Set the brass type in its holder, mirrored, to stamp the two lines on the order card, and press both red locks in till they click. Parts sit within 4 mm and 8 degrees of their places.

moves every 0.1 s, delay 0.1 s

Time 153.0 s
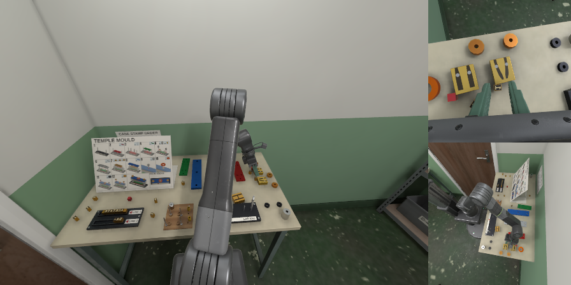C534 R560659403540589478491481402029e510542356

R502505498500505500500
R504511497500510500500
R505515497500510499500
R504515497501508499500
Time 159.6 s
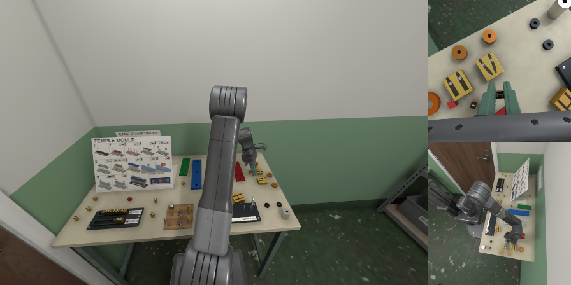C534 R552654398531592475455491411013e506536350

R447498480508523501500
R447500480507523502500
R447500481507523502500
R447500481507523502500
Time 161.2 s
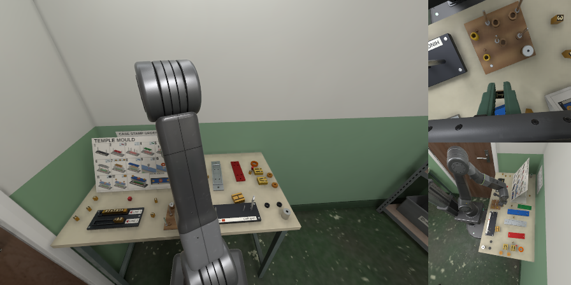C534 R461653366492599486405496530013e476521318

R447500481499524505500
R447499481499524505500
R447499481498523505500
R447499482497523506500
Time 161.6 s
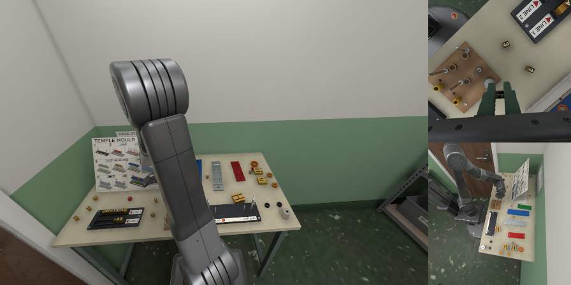C534 R438653358482598489422492562013e470521313

R447499482496523506500
R447499482496523505500
R447499481495523505500
R447499481495523506500
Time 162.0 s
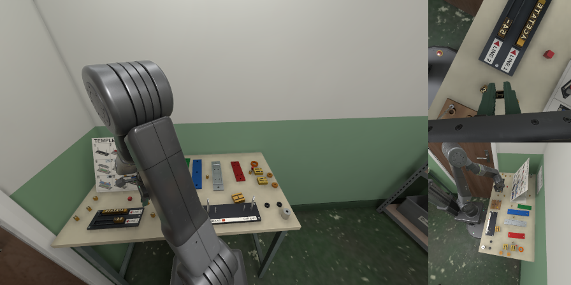C534 R416653350472596492448492585013e463522309

R447499482495523507500
R449501483494522507500
R454504484494520506500
R465508488495515505500
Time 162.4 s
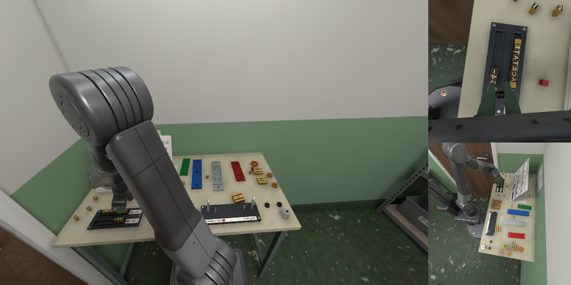C534 R394653342462592495480497598013e455524306

R479511493497509503500
R491510498498505502500
hold
hold
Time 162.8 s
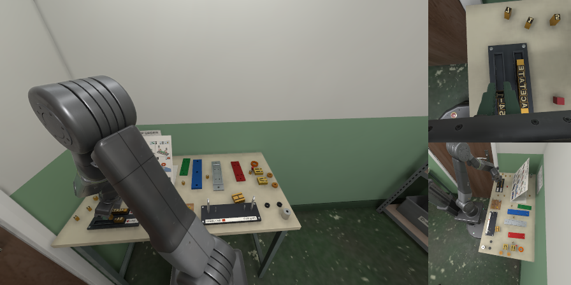C534 R386658339458591496493501600013e450527307

hold
hold
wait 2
R502500500
hold
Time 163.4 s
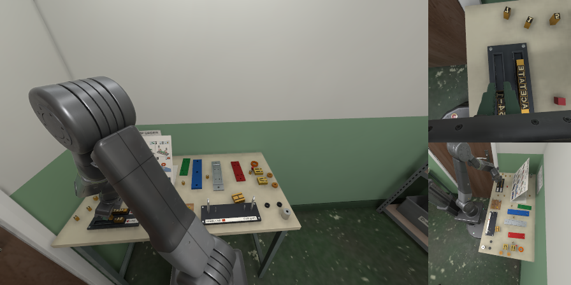C534 R386658340458591496493501600013e450527307

hold
hold
R501505500
R501510499501500500500
R501511500
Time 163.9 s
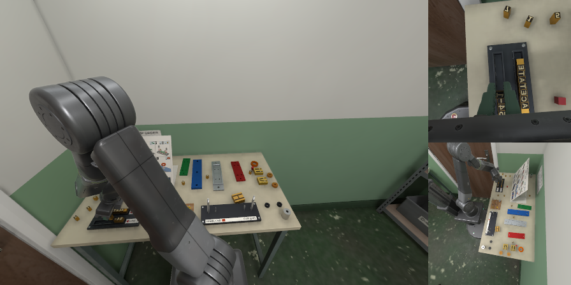C534 R386659340458591496493501600013e448528308

R501509500
R502508500500500501500
R503507500
hold
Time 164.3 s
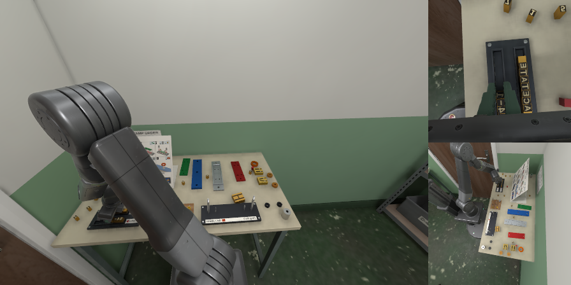C534 R386664339457590497493500600013e446529309

hold
R501499500
hold
R501500500500500500516
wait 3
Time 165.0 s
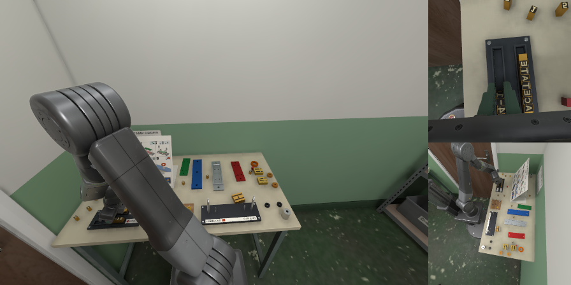C534 R386664339457590497493500600013e445530310

hold
R501499500
R501497500
R500490500
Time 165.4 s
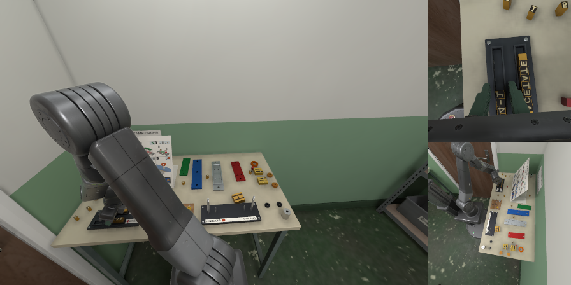C534 R387664340457590497493500600029e446529310

R497484500501497499500
R488481502501489498500
R477483504501480497500
R465489507501472496500
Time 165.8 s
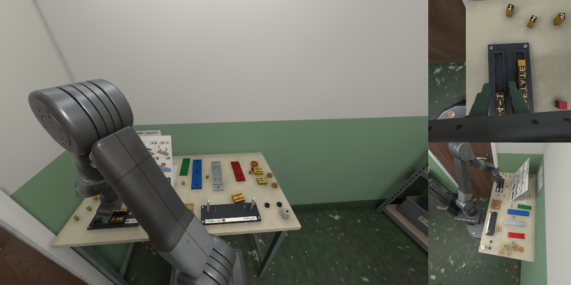C534 R382658340460591493481499598029e447529309

R456495509501466497500
R451499510500463498500
R451500510499463500500
R455503509497465502500
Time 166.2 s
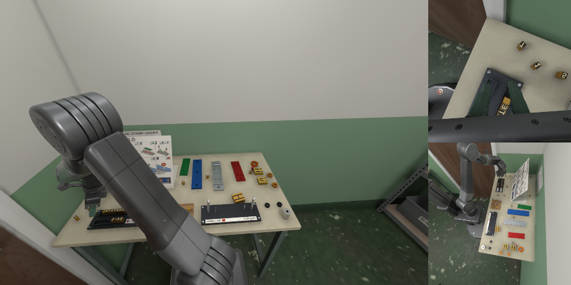C534 R363656344472593476436500576029e432540316

R461505508497469503500
R471506506497477503500
R482505503498485502500
R492503501499493502500
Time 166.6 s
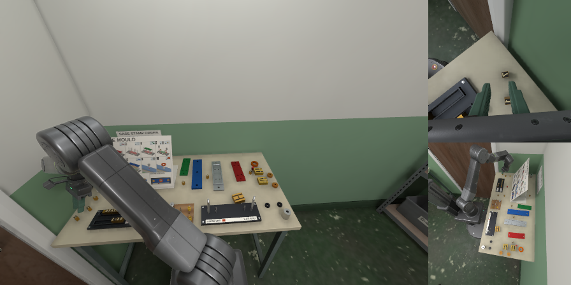C534 R348659347482591463410501544029e421554322

hold
hold
hold
hold
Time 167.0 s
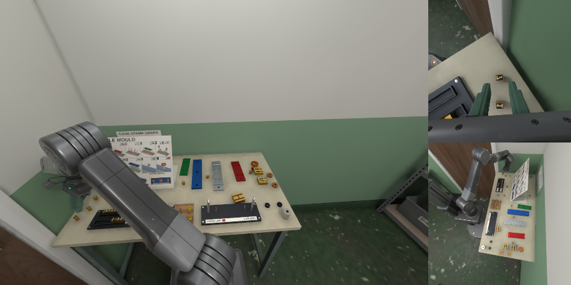C534 R347659348482591461409500541029e420555323

R500505497
R499511494
R498515493
R498515494500501500500
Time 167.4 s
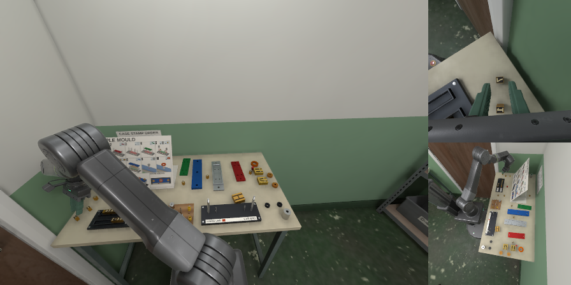C534 R346663346483591461409500541029e418557322

R499512496
R500509497
R501504498500500500500
R501501499
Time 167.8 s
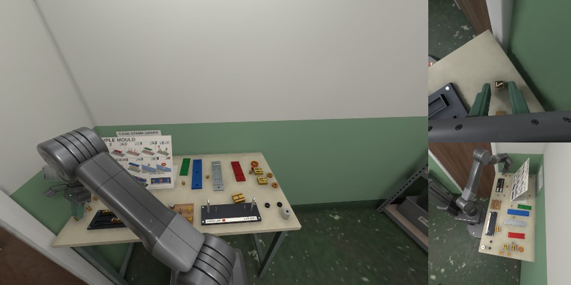C534 R346668345482591461409500542029e417559322

hold
hold
R501498499500500500472
hold
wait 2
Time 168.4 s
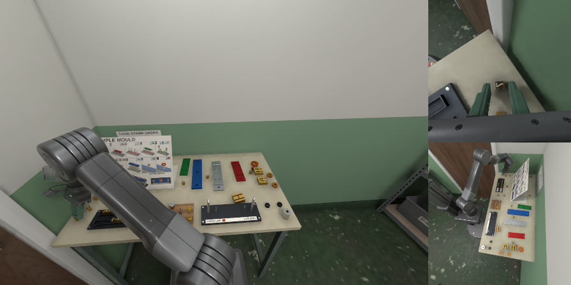C534 R345668344483591461409500542019e417559322

hold
hold
R501498500
R501492500501499500500
R501485500501497500500
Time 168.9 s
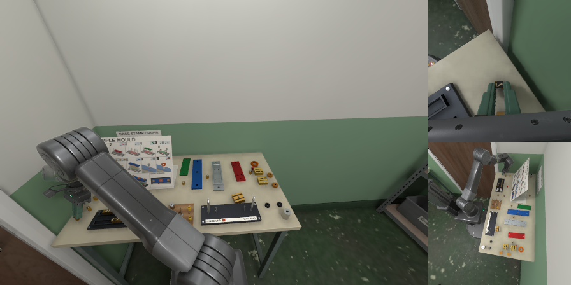C534 R346667345483591462409500541013e417558322

R503482499504489501500
R507482499508479502500
R513479498510469502500
R519478498510463501500
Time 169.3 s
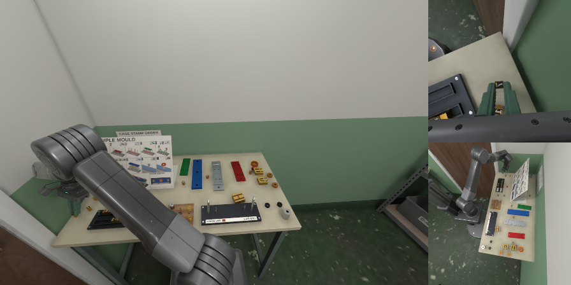C534 R348659344491594467401495513013e419554319

R525482497510460500500
R529488495508459499500
R532492495506458497500
R533496495505458496500
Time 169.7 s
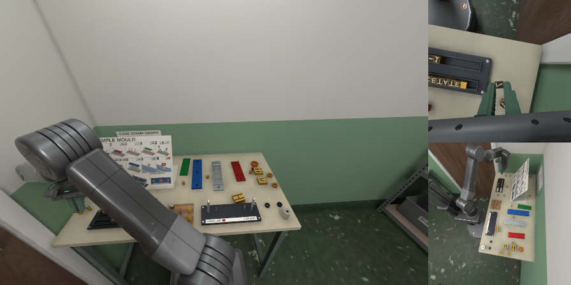C534 R360653343509597479412498453013e422548313

R534498495503458495500
R534499495500458493500
R533501495498458492500
R532502495497459491500
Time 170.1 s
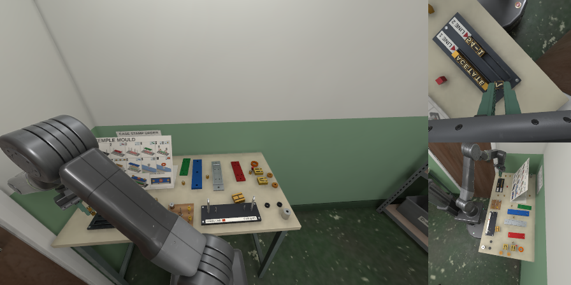C534 R374653341528596492458505410013e424544308

R529503496496463491500
R524506497495469491500
R516509498496479493500
R508509499498488496500
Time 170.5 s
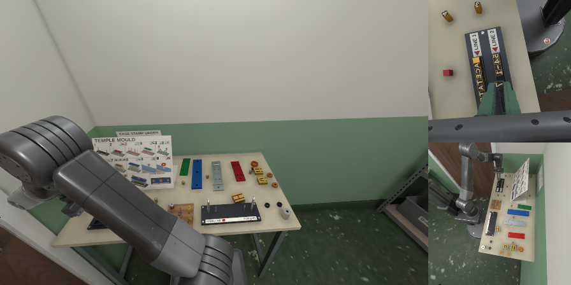C534 R384656340541591502503501400013e424544305

R503505499
hold
R501499500500500500500
hold
R501501500
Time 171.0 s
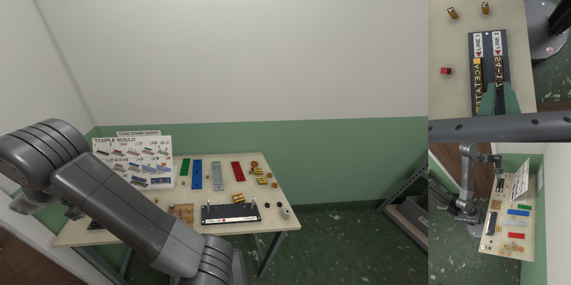C534 R385657340542591503507500400013e423545304

R501506500
R501511500
R501512499
R501510499
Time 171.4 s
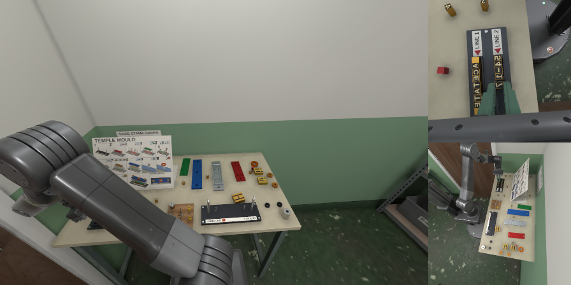C534 R385661339542591503507500400013e421547305

R501507500
R501506500
R502506500
R503506500
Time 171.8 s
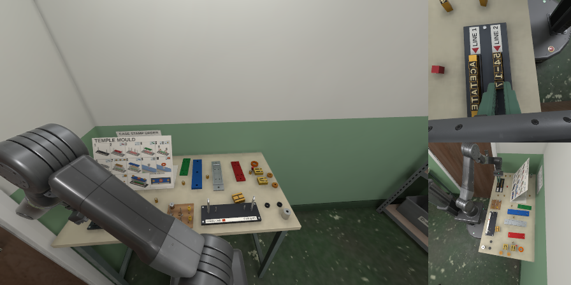C534 R385664339542591503507500400013e420548305

hold
R501501500
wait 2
R501500500500500500516
hold
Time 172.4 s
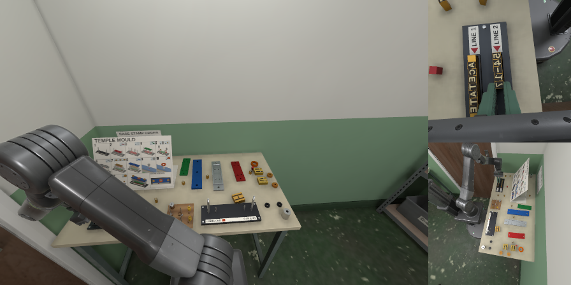C534 R385665340542591503507500400013e419548305

hold
hold
R501494500
R503485501
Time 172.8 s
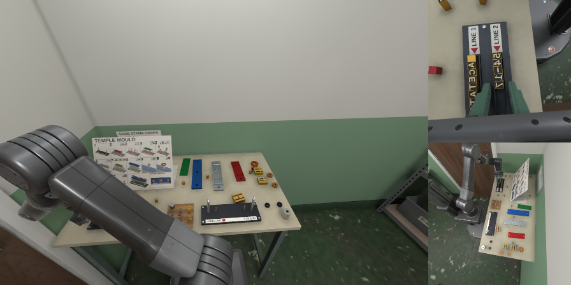C534 R386665340542590503507500400029e420548305

R512478505499498501500
R527478511498496502500
R540483517497495503500
R546492520497494504500
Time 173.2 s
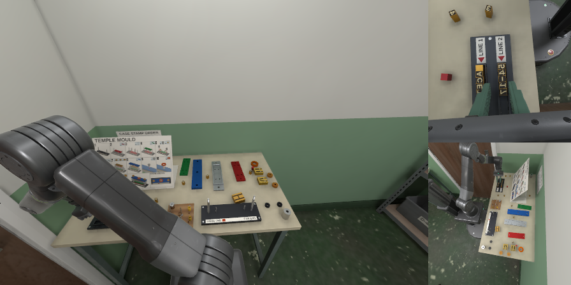C534 R393657343540591503511498401029e430539307

R548498521498494504500
R549499520498494503500
R549499520498494503500
R548500521498494503500
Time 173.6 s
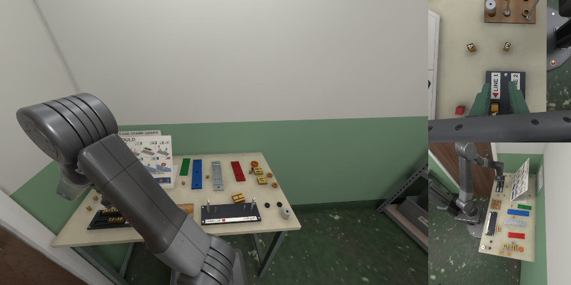C534 R414656352535594502520495402029e442532311

R548500521498494503500
R549499521498494503500
R549499521498494503500
R549500521498494503500
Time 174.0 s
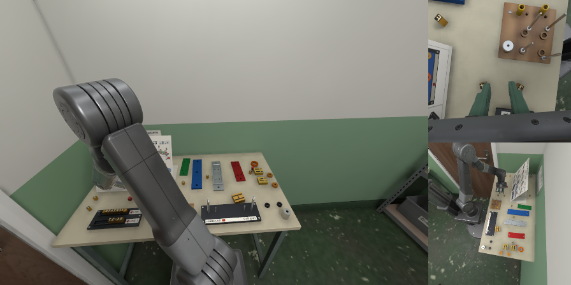C534 R435656361530595502529493405029e454527316

R548500521499494503500
R548499521499494503500
R549499520499494503500
R549500520499494503500
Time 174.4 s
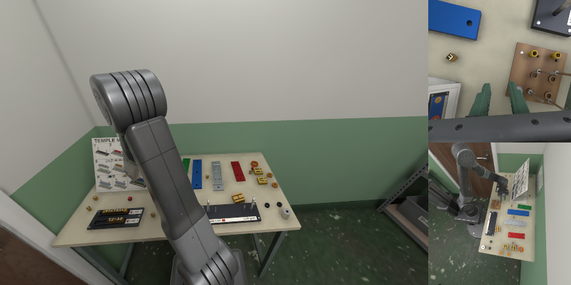C534 R455656370525597502538492408029e465525321

R548500521499494503500
R548500521498494503500
R549499521499494503500
R549499521499494503500
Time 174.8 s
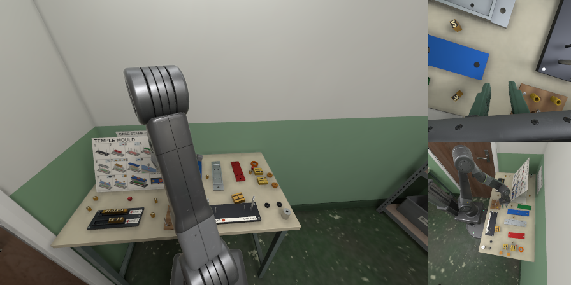C534 R476656379519598501547492412029e476524326

R548500521499494503500
R548500521499494503500
R548499521499494503500
R548499522500494503500
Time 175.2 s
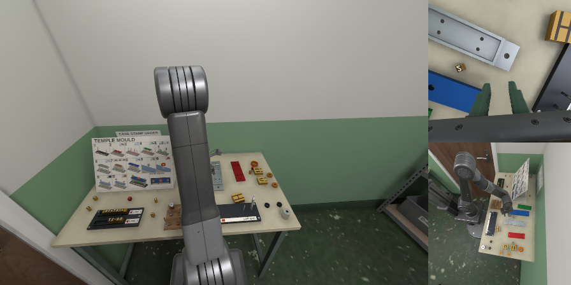C534 R497656388514599501555493417029e486526332

R548500521500494503500
R548500521499493503500
R548499520499493503500
R548499520500494503500
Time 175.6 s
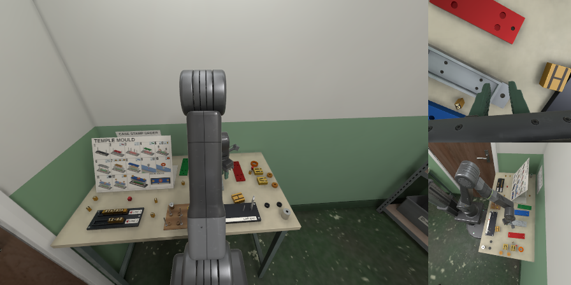C534 R518657398508600500563495423029e497529340

R548500520500494502500
R547500521500494502500
R545501520500494503500
R542503517500494503500
